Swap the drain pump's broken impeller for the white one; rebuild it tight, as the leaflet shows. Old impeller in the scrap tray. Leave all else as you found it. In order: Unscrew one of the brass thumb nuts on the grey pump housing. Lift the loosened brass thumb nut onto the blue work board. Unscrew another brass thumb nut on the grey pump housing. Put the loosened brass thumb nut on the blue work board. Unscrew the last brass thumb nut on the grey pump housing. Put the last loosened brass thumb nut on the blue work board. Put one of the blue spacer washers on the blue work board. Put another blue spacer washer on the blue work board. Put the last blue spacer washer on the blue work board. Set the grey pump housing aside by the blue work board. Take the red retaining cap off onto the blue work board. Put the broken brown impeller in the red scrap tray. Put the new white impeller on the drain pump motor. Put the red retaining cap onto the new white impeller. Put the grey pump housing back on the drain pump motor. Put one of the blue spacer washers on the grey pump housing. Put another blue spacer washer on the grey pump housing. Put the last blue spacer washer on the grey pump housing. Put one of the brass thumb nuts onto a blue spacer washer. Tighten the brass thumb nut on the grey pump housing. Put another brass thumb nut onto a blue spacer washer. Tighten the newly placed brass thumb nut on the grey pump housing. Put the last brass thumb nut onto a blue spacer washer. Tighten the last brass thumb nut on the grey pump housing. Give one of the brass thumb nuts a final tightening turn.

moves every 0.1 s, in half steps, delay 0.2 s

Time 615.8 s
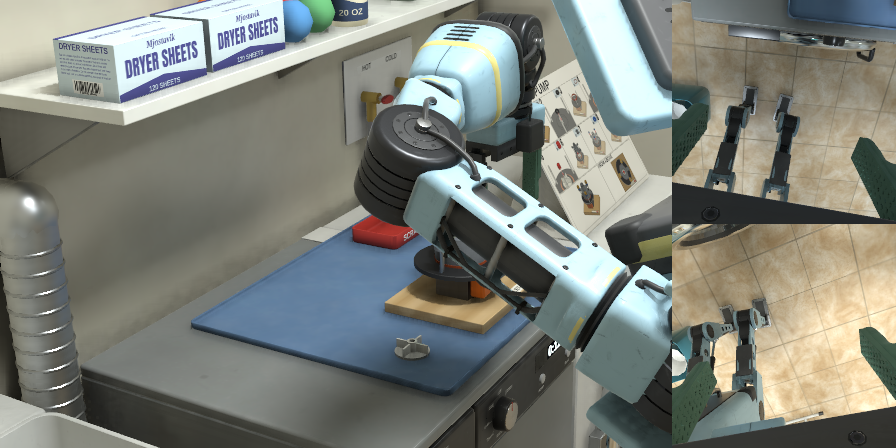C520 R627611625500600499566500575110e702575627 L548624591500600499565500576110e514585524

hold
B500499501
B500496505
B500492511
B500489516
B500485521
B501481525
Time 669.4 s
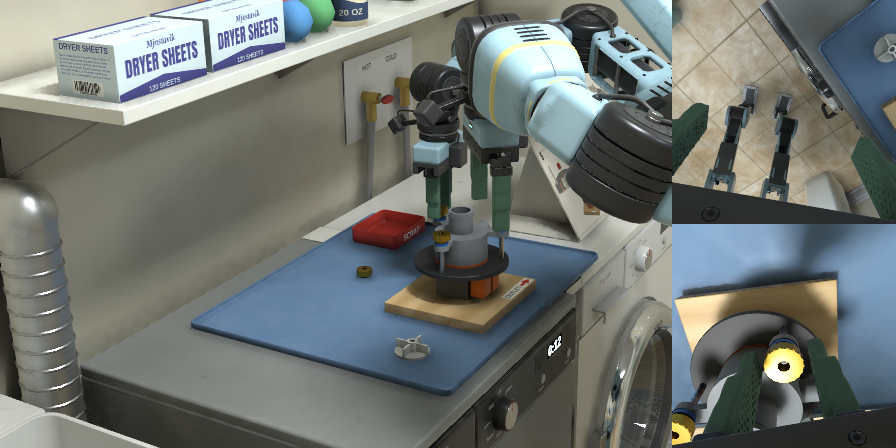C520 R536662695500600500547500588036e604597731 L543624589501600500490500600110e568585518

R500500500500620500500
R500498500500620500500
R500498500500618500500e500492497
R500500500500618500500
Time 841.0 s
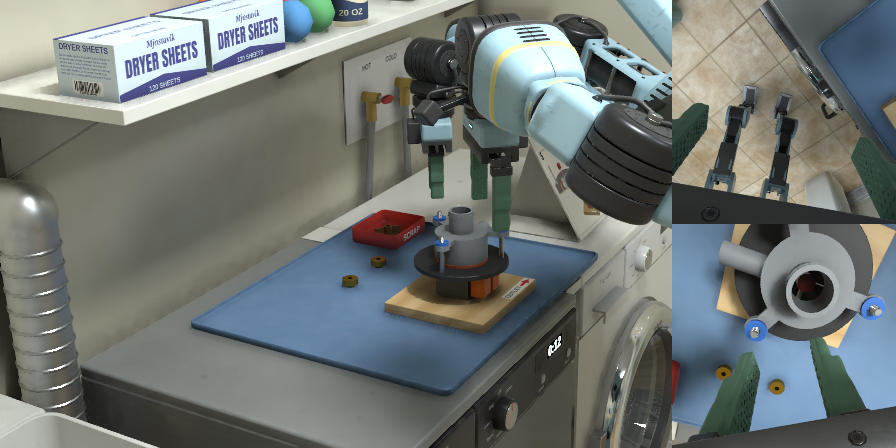C520 R532652689501600500502500400040e598601730 L543624589501600500490500600110e568585518

R422572528500442503500
R425576528499444501500
R426576526500444503500
R430574525500446503500
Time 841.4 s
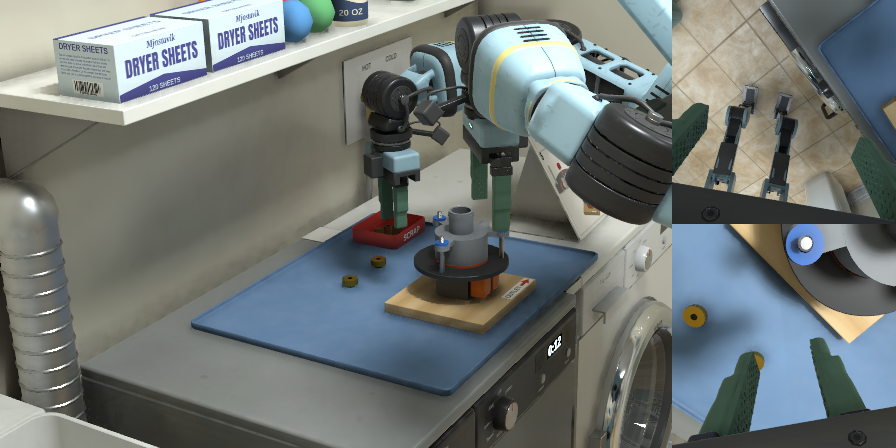C520 R515667695501600500544499410040e587602725 L543624589501600500490500600110e568585518

R437570523501450501500
R451554517501452501500
R468536511500456503500
R486518506499472501500
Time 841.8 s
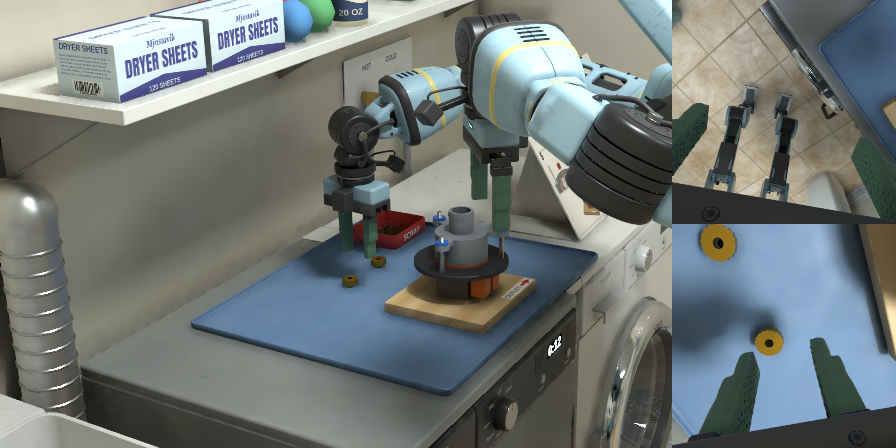C520 R502680700501600500573499431040e575607717 L543624589501600500490500600110e568585518

hold
hold
R500500500501500501500
hold
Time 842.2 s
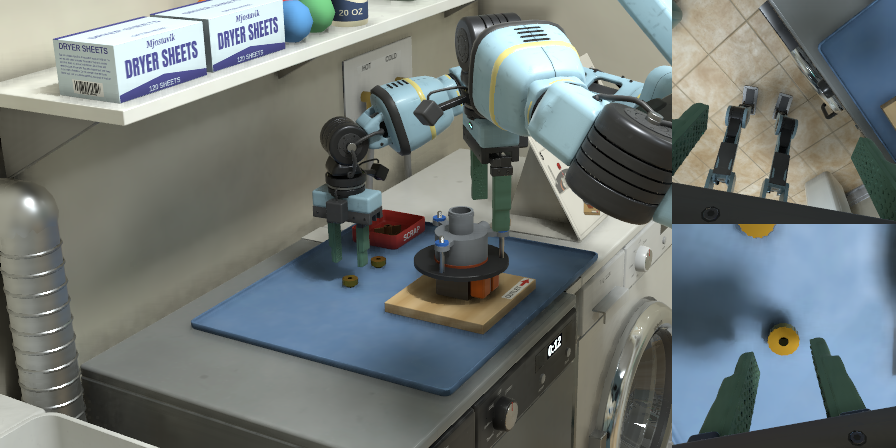C520 R498685702500600500586499448040e571609714 L543624589501600500490500600110e568585518

hold
R500514500
R500526500
R499538499e494520497
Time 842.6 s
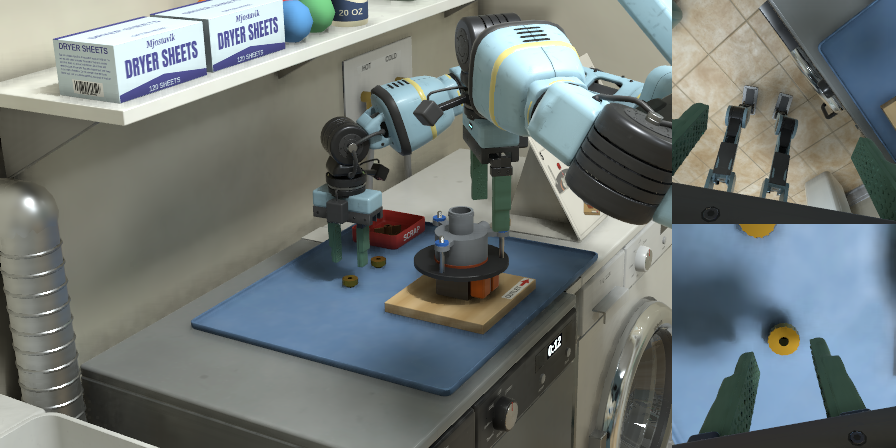C520 R498685702500600500586500449040e571609714 L543624589501600500490500600110e568585518

R499540499e496524499
R500532500
R499518501
R500508500
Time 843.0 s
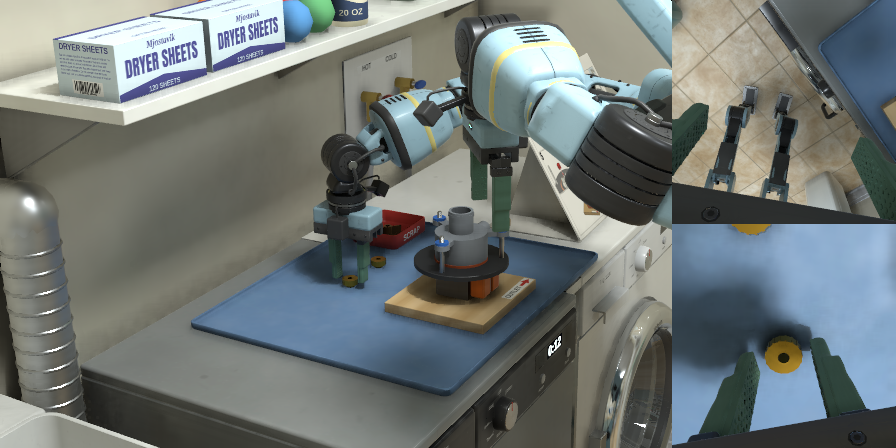C520 R498693702500600500586500448040e570613713 L543624589501600500490500600110e568585518

hold
hold
R500500500500500500460
hold
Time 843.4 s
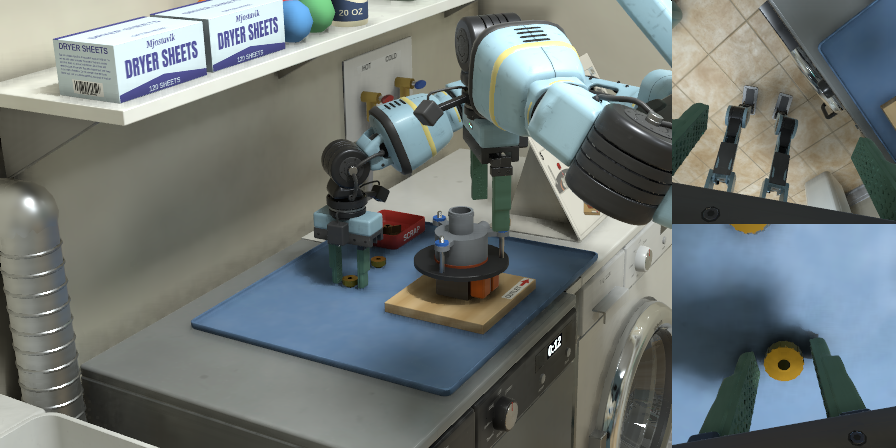C520 R498695702500600500586500449040e570614713 L543624589501600500490500600110e568585518

hold
hold
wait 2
R501484499500484500500
R507466493500464500500
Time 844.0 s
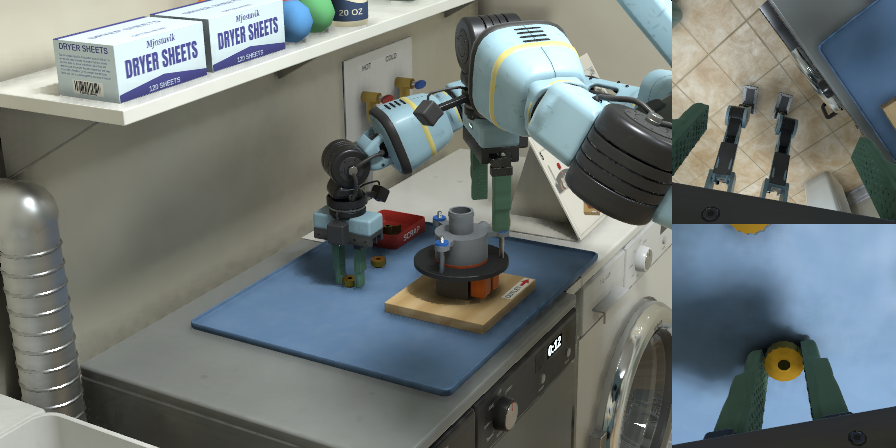C520 R498695702500600500586500449027e570614713 L543624589501600500490500600110e568585518

R522448479500442500500
R534440466500422500500
R542436458500410500500
R545440455501404499500e529482522
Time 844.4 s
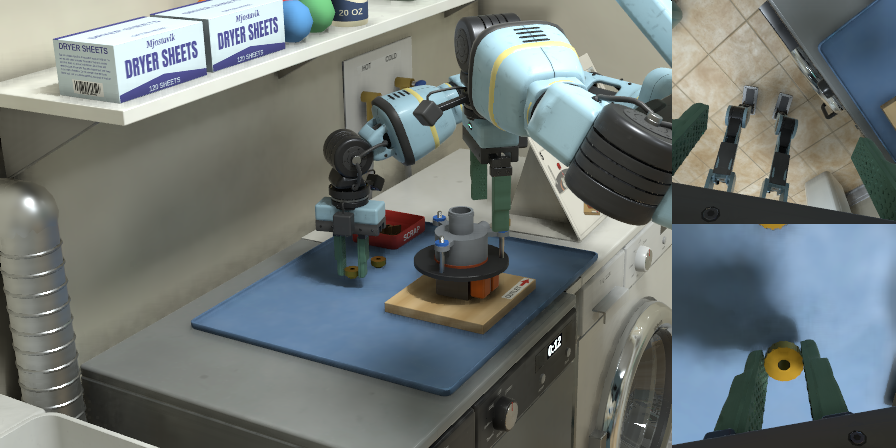C520 R500688700500600500596500472027e572611715 L543624589501600500490500600110e568585518

R548442452501400499500e528490520
R549444450500398497500
R551446452500396497500
R551446449499394499500
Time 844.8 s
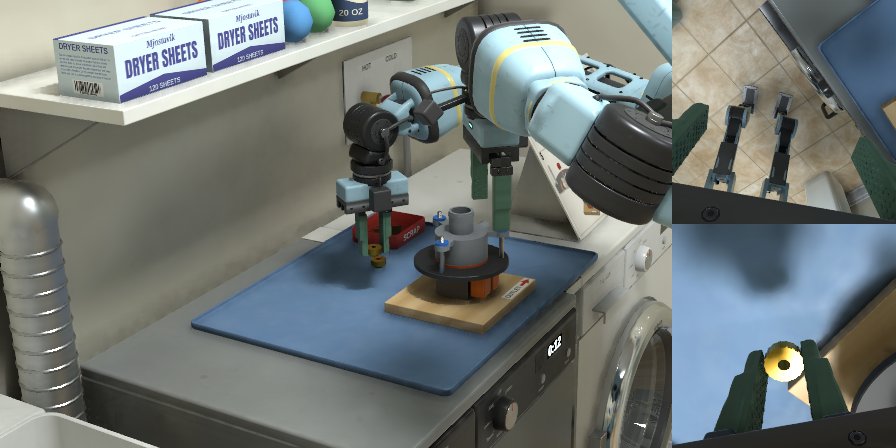C520 R510675690499600501591500542027e579606720 L543624589501600500490500600110e568585518

R552450447500394500500
R552452447501398499500e511490505
R552454447501402499500e504494501
R551458449500406497500
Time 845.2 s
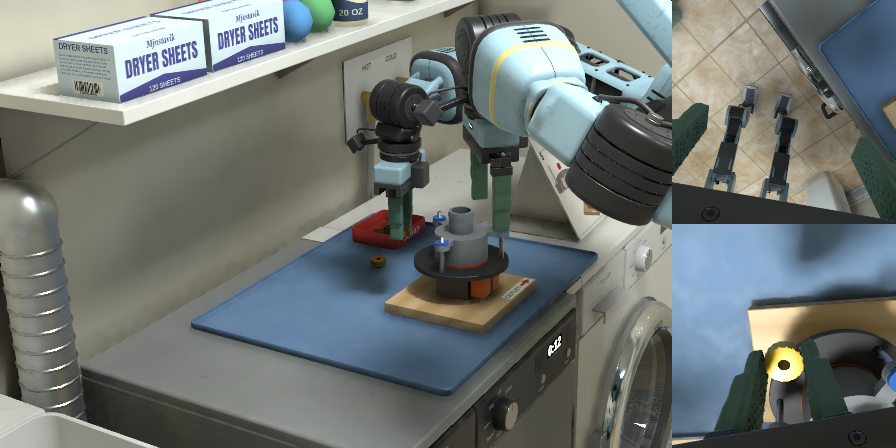C520 R521663679499600500533500594027e584602723 L543624589501600500490500600110e568585518

R541472459500410497500
R527488471499418499500
R515498484500450500500
R504500496500484500500
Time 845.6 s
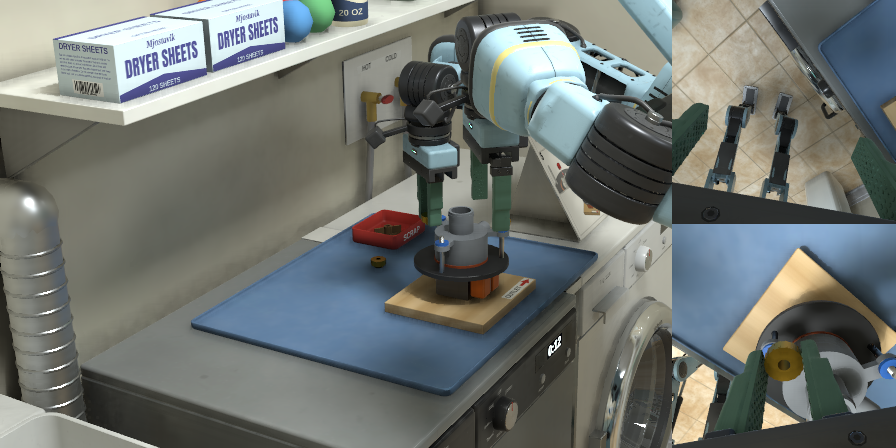C520 R531655668500600500463500593027e585600723 L543624589501600500490500600110e568585518

hold
hold
hold
R501504501
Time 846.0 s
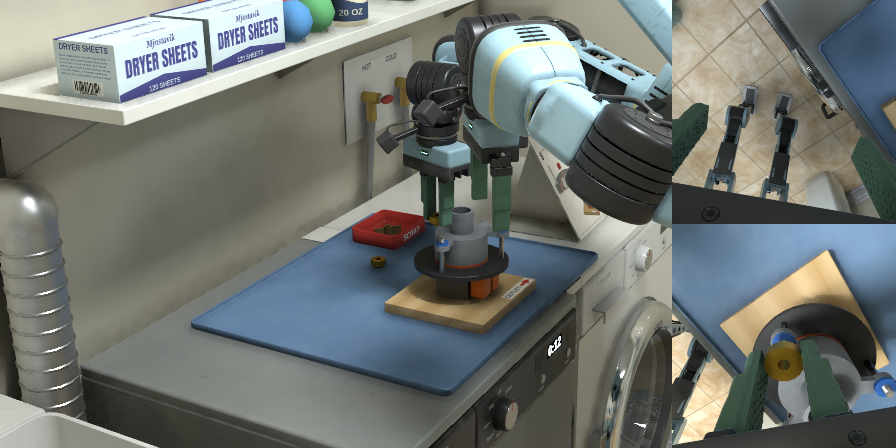C520 R533654666500600500443500582027e585600723 L543624589501600500490500600110e568585518

R503508500
R503512500
R503512503
R503510503
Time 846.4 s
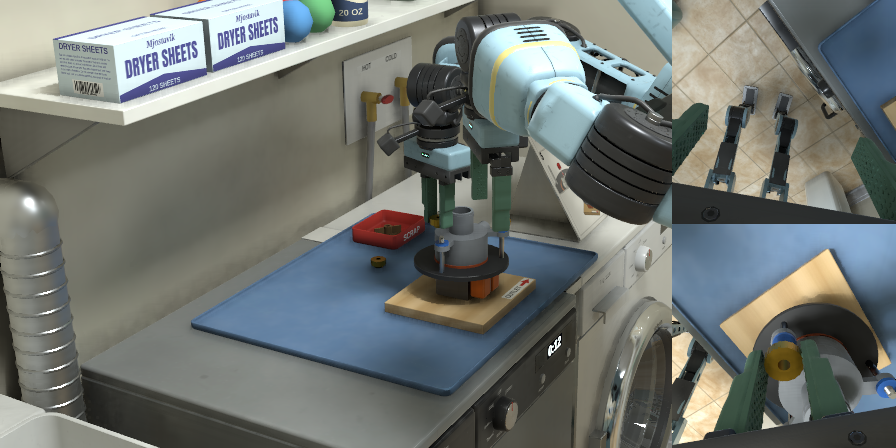C520 R533656666500600500443500582027e585600723 L543624589501600500490500600110e568585518

R504510501
R504510501
R503510500
R500508500
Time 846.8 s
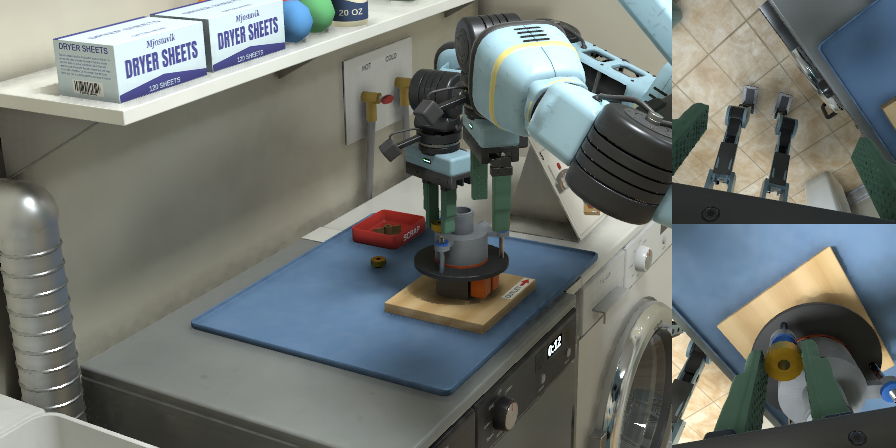C520 R534658667500600500443500582027e586601723 L543624589501600500490500600110e568585518

R500508500
R500506500
R500508500
R500510500
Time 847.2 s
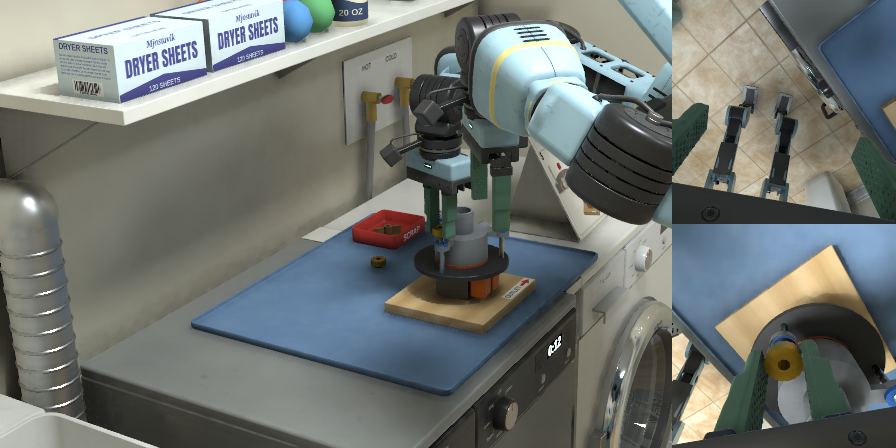C520 R534660667500600500443500582027e586602724 L543624589501600500490500600110e568585518

R500508500
hold
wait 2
R497502500500546500500e500508503
R497502500500594500500
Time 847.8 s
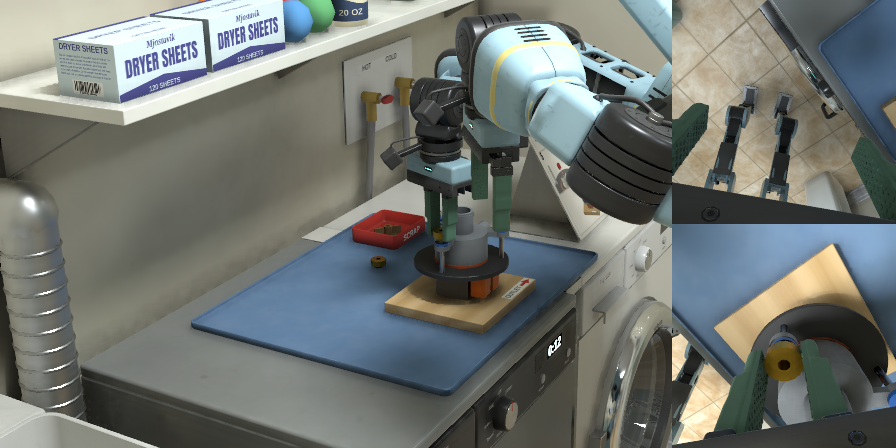C520 R535661667500600500443500582027e586602724 L543624589501600500490500600110e568585518

R497502500500612500500
R499502499500614500500
R499502499501616501500e501498501
R499502499500616500500
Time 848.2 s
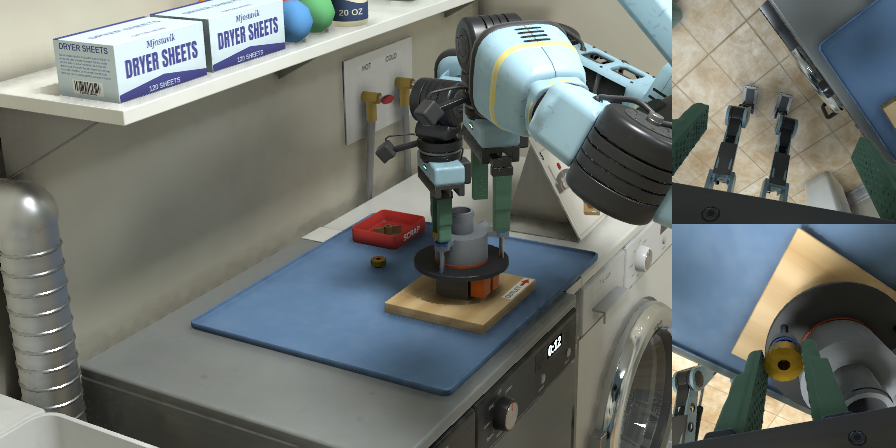C520 R535661667500600500484500599027e586602724 L543624589501600500490500600110e568585518

R499502499500614500500
R499502499500614500500
R499502499500614500500e500498500
R499502499500614500500
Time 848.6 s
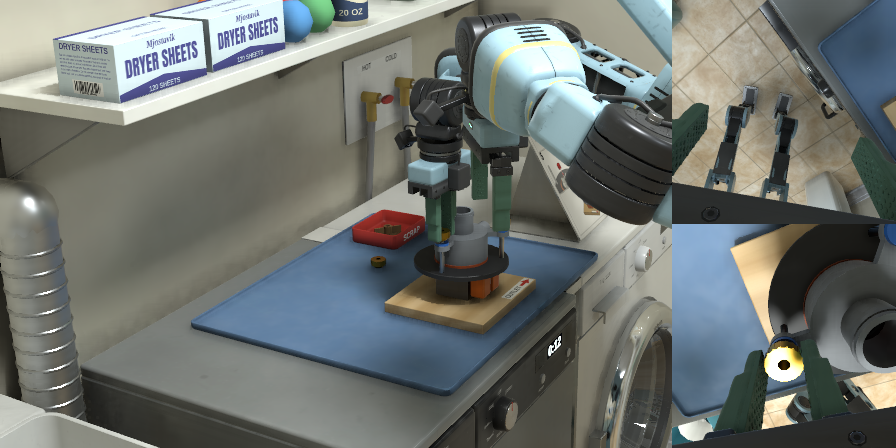C520 R535661667500600500572500569027e586601723 L543624589501600500490500600110e568585518

R499500499500616500500
R499502499500620500500
R497500500500620500500e501494499
R497500500500620500500
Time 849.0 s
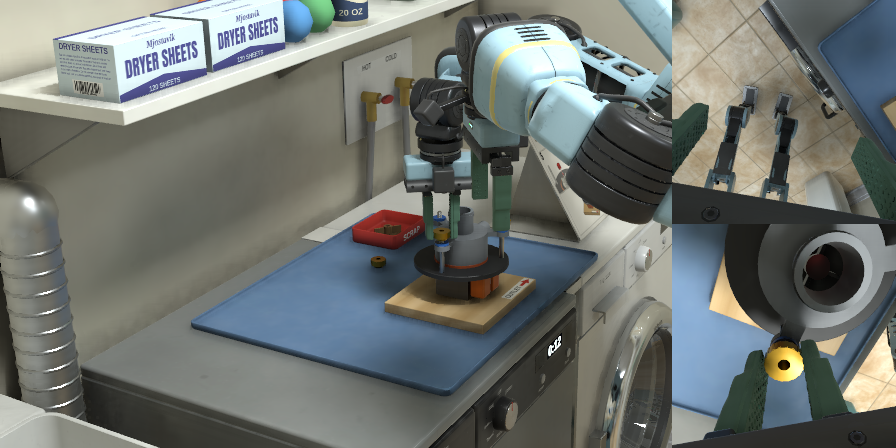C520 R535661667500600500600500502027e586599723 L543624589501600500490500600110e568585518

R497500500500620500500e500494497
R497500500500620500500
R497500500500620500500e500492497
R497500500500620500500
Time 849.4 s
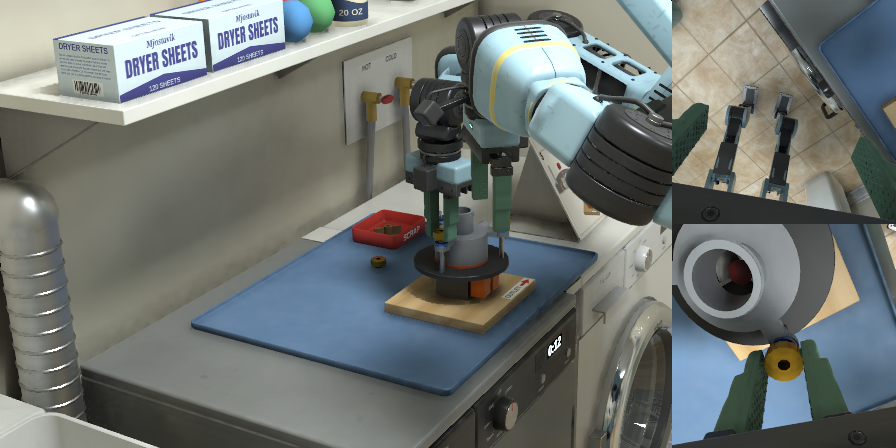C520 R535661667500600500564500423027e586598723 L543624589501600500490500600110e568585518

R497500500500620500500e500492497
R497500500500620500500
R497500500501622501500
R497500500501622501500e500492497
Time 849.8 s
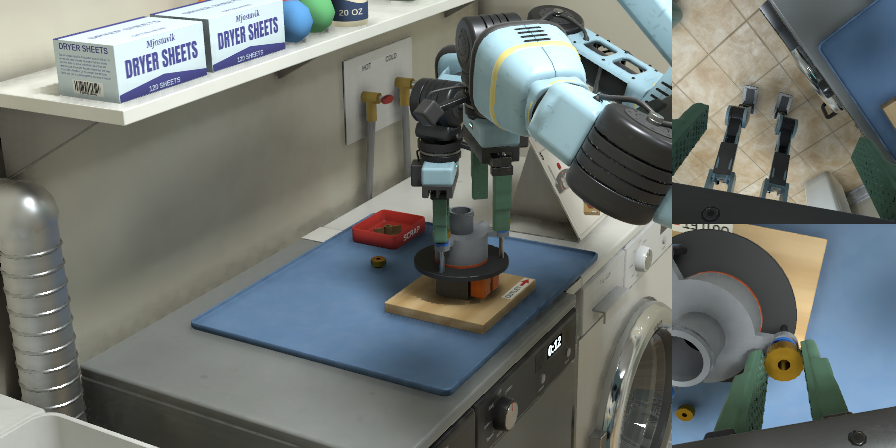C520 R535661667501600500470500405027e586596722 L543624589501600500490500600110e568585518

R497500500500620500500
R497500500500620500500
R497500500500566500510
R497500500500470500500e500506503
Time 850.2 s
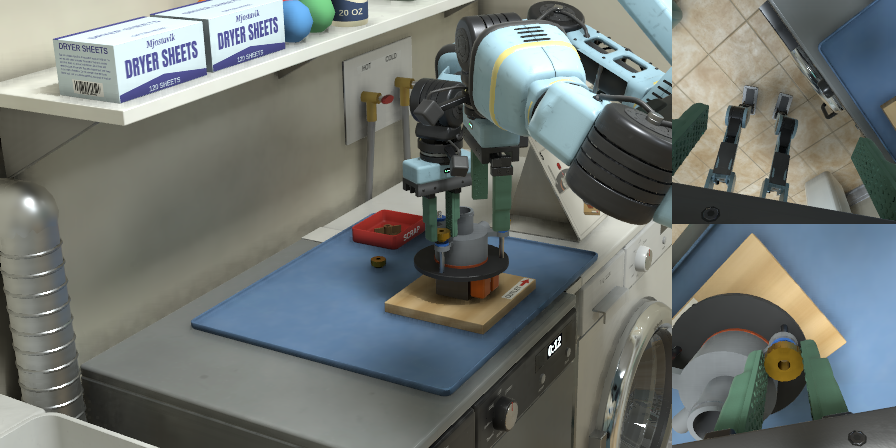C520 R535661667501600500406500465027e587594721 L543624589501600500490500600110e568585518

R497500500500404500500
R500502500500384500500
R501500501500382500500e500514506
R501500501500380500500
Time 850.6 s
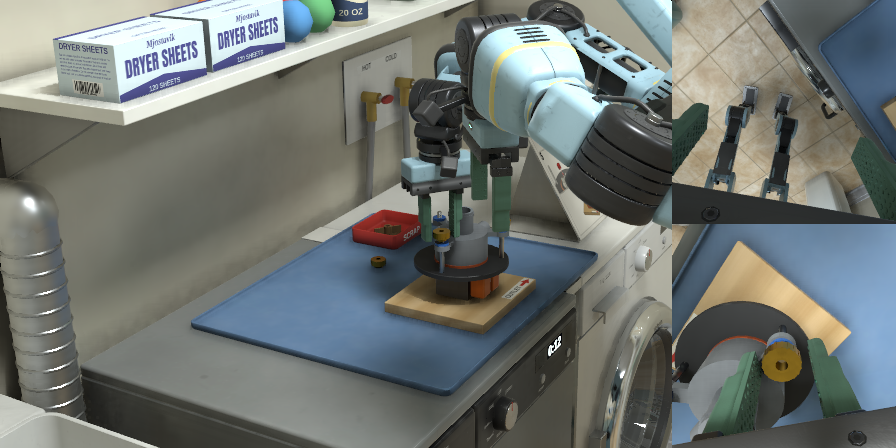C520 R534661666500600500405500470037e587593721 L543624589501600500490500600110e568585518

R500500500500380500500
R499500499500382500500e499510504
R500500500500382500500
R500500500500382500500
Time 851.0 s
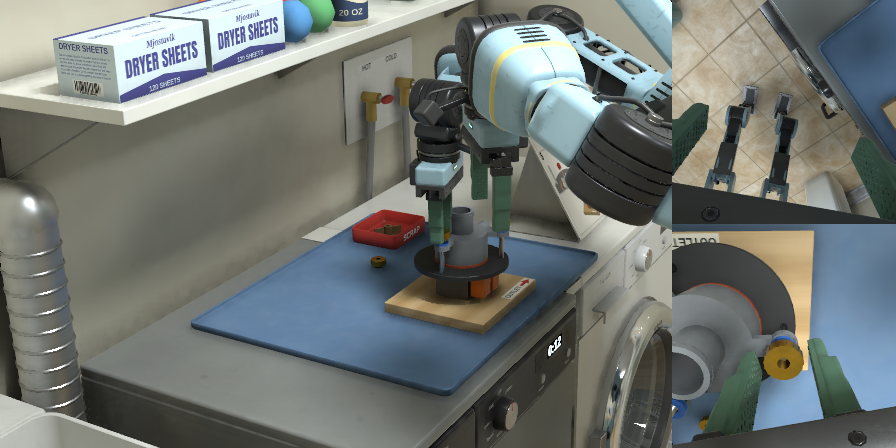C520 R534661667500600500474500403037e586596722 L543624589501600500490500600110e568585518

R500500500500380500500e500508503
R500500500500380500500
R500500500500382500500
R500500500500382500500e497514503
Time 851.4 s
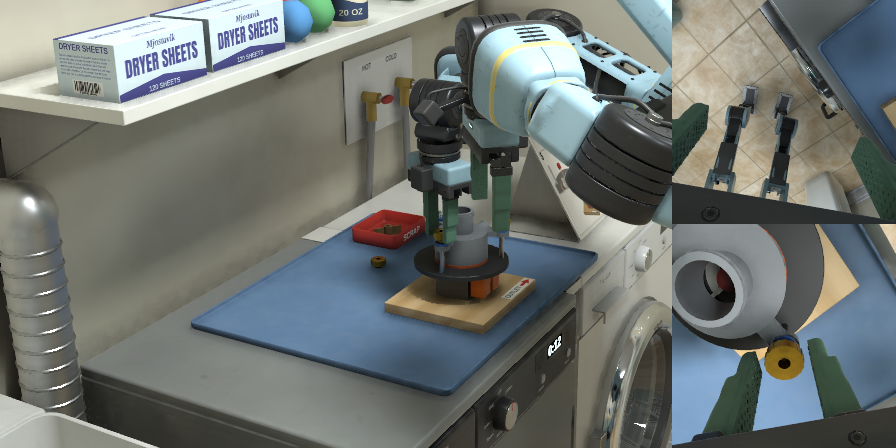C520 R534661667500600500559500420037e586597722 L543624589501600500490500600110e568585518

R500500500500382500500
R500502500500384500500
R500500500500386500500
R500500500500388500500e499508501
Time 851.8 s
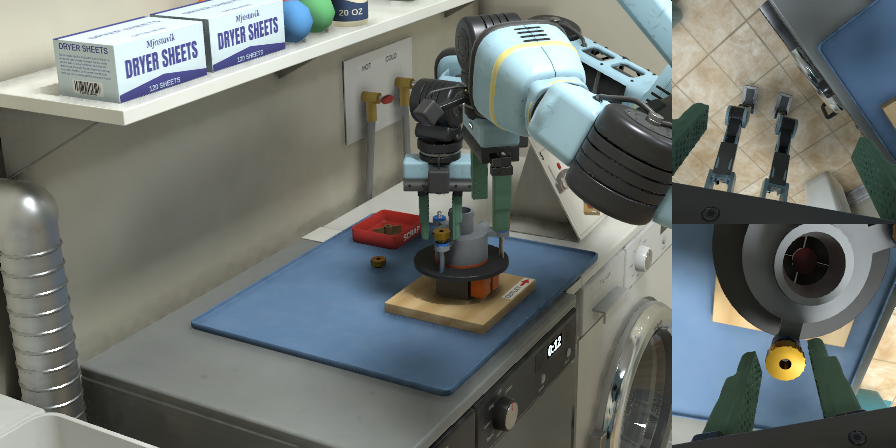C520 R534661667500600500599500485037e586600723 L543624589501600500490500600110e568585518

R500500500500388500500
R500500500500386500500
R500500500500386500500e496510499
R500500500501388499500
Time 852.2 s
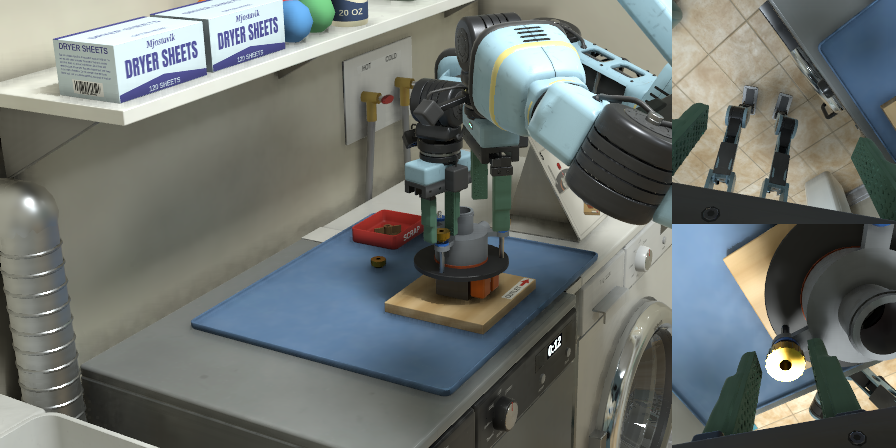C520 R534661667500600500569500573037e586601723 L543624589501600500490500600110e568585518

R500500500500388500500
R500500500500386500500
R500500500500394500500e499508501
R500500500500434500500
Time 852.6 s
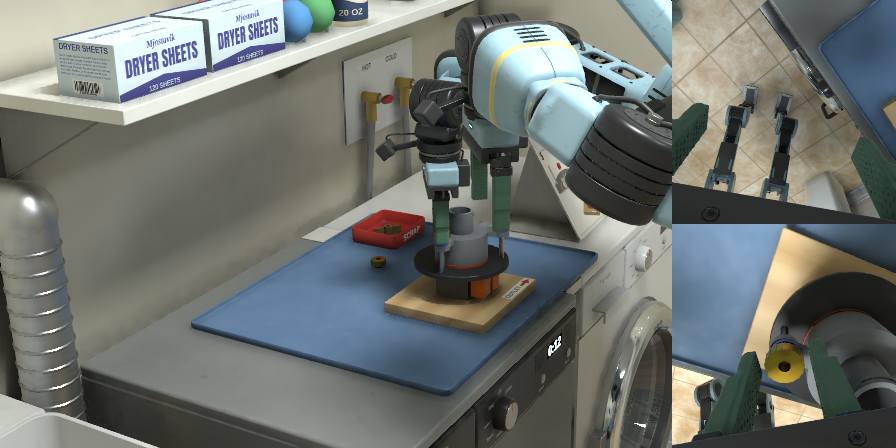C520 R534661667500600500501500600037e586602724 L543624589501600500490500600110e568585518

R500500500
hold
R500500500500500500500
hold
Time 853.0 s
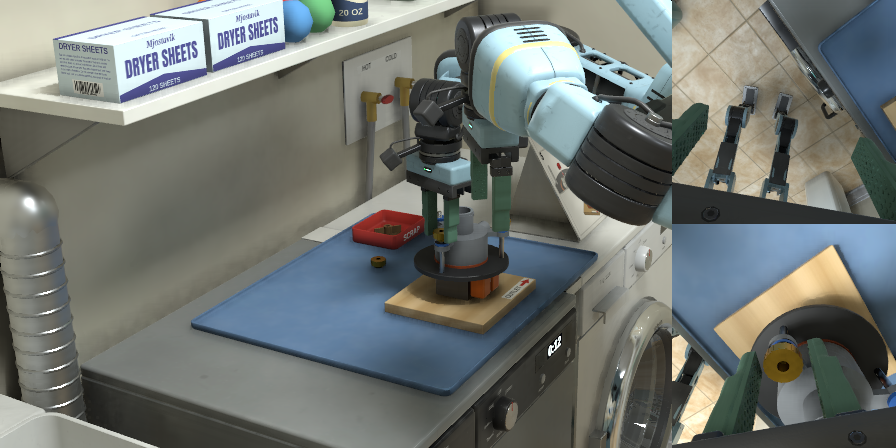C520 R534661667500600500443500582037e586603724 L543624589501600500490500600110e568585518

R500500500
R500500500500508500463
R500500500500548500500
R500500500500590500500
R500500500500610500500e500498500
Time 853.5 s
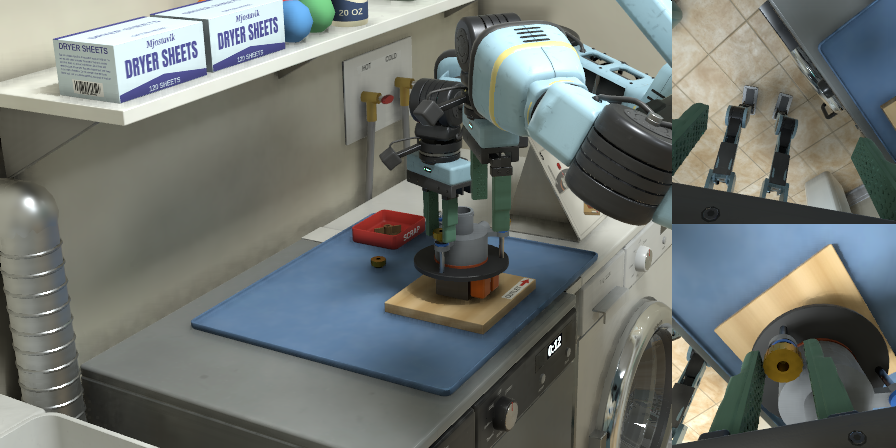C520 R534661667500600500445500583031e586603724 L543624589501600500490500600110e568585518

R500500500500612500500
R500500500500612500500
R500500500500614500500
R499500499500614500500e500498500
